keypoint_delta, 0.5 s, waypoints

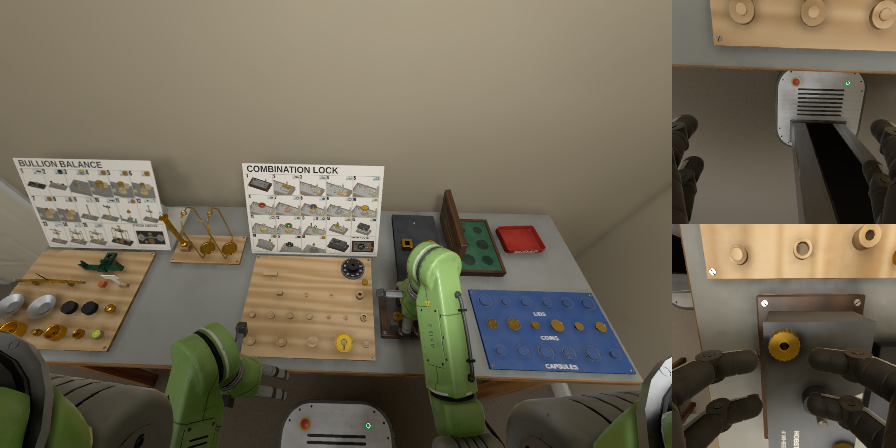R 179 700 246, 0 100 0, 1 0 100, 33, tips 19 -24 130, 18 24 130, -18 24 131, -18 -24 131. L -183 674 88, 0 100 0, 100 0 -2, 126, tips 18 74 147, 18 -74 147, -18 -74 147, -18 74 147. Base. Camera 794, 0 79 61, 100 0 0

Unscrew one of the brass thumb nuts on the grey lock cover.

R500523499500500513500499490t500506500i500494500m500494500r500506500 L500500500500500500500500500 B500500500
